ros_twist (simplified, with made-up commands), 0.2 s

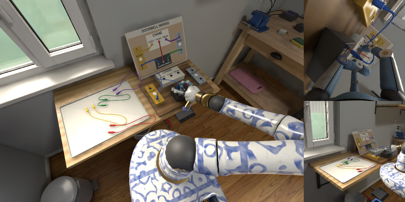R 407 -187 927, 85 28 -45, 43 15 89, 43, tips 0 28 102, 26 15 146, -26 15 146. Base. Camera 6 126 1539, 51 -19 -84, -35 -94 0

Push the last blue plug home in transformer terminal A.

twist: {linear: {x: -0.027, y: -0.006, z: 0.009}, angular: {x: 0.00, y: 0.00, z: 0.00}}
gripper: {position: 0.035}
thumb: {thumb_x: 0.000, thumb_y: -0.174, thumb_z: 0.128}
index: {index_x: 0.027, index_y: 0.015, index_z: -0.045}
middle: {middle_x: -0.027, middle_y: 0.016, middle_z: -0.046}
cmd_vel: {linear: {x: 0.000, y: 0.000}, angular: {z: 0.00}}
